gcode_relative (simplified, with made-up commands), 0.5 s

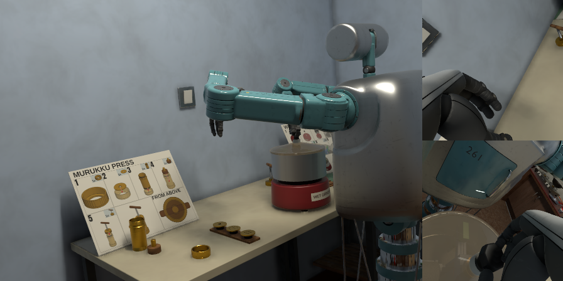R 427 -46 270, 0 1 -100, -79 61 1, 19, tips 17 23 106, 17 70 108, 6 43 74. L 579 217 326, 0 1 -100, -91 42 1, 34, tips 15 -22 125, 24 -72 125, 6 -71 126. Base. Camera -634 1283 528, 76 -64 -14, -65 -75 -10

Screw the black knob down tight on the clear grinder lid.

T1 G91 G1 X0.4 Y-1.5 Z-0.5 A-0.1 B0.2 C-17.6 S2.2
T1 M100 (thumb) -0.9 3.8 -1.3
T1 M100 (index) 1.3 -5.7 -2.8
T1 M100 (middle) 0.0 0.0 -2.7
